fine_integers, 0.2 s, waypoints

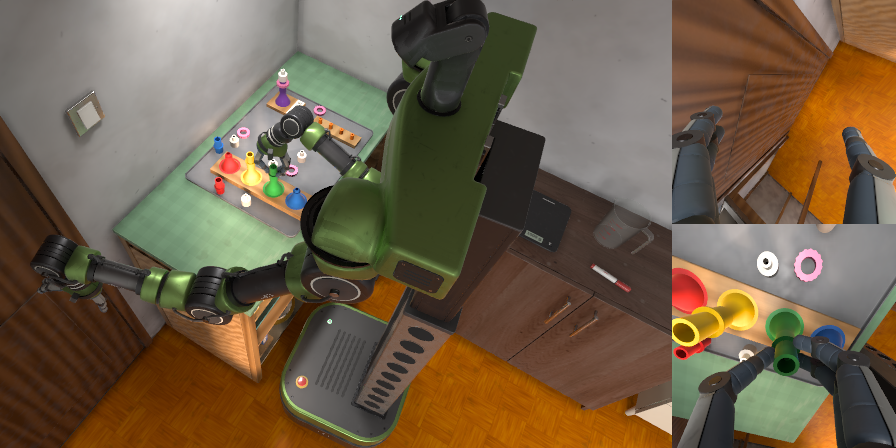R 460 -250 125, 0 0 -100, -94 -33 0, 18, tips 0 -17 145, 12 18 147, -12 18 147. L 706 354 145, 47 10 -88, -86 -18 -48, 126, tips 0 75 145, 12 -74 147, -12 -74 147. Base. Camera 4 596 1325, 14 -53 -84, -92 -39 9
46000,-25030,12530,-25597,18211,-29,1769,0,-1662,14503,1151,1848,14675,-1152,1786,14682,70644,35449,14516,-21112,17113,-4367,12610,0,7519,14542,1152,-7410,14652,-1151,-7410,14652,0,0,0

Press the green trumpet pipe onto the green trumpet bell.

45973,-25038,12638,-25579,18244,-22,3497,0,-2962,14603,1151,2948,14675,-1152,2886,14682,70670,35393,14498,-21147,17149,-4324,12610,0,7519,14542,1152,-7410,14652,-1151,-7410,14652,8,-11,-2
